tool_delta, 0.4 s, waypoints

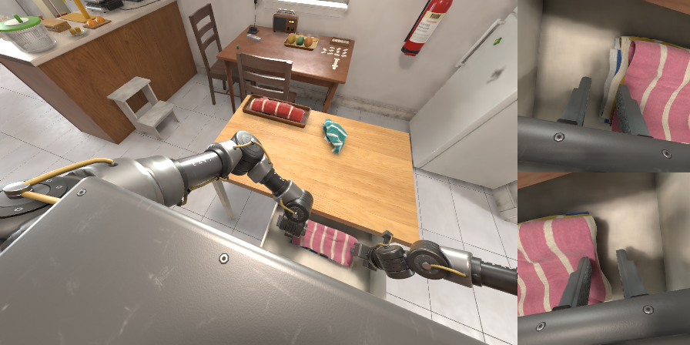R 404 768 104, 3 97 25, 93 6 -36, 31. L 142 769 207, 15 97 20, 92 -6 -38, 31. Base. Camera 1520, 0 84 54, 100 0 0

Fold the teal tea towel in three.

R525477353493496490500 L526492348494496512500 B500500500
